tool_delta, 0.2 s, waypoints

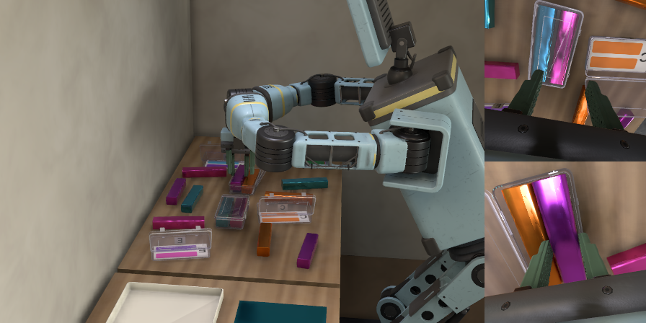R -10 901 2192, 1 100 0, -99 1 17, 35. L -5 791 1942, 0 100 -1, 99 -1 -12, 55. Base. Camera 950, 0 37 93, 100 0 0

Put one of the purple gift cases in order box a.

R500500500500500500515
